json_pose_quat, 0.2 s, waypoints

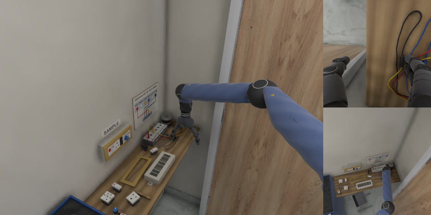R 997 -230 876, -3 -3 -100, 71 70 -5, 152, tips 0 -87 177, 15 86 178, -15 89 177. Base. Camera 55 254 1663, 84 -28 -47, -32 -95 1
{"arm": {"position": [0.997, -0.230, 0.876], "rotation": [0.008, -0.385, -0.923, 0.022], "gripper": 0.152, "thumb": [0.000, -0.087, 0.177], "index": [0.015, 0.086, 0.178], "middle": [-0.015, 0.089, 0.177]}, "base": [0.000, 0.000, 0.000]}

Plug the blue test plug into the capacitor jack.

{"arm": {"position": [0.979, -0.247, 0.878], "rotation": [0.012, -0.385, -0.922, 0.024], "gripper": 0.151, "middle": [-0.015, 0.084, 0.179]}}
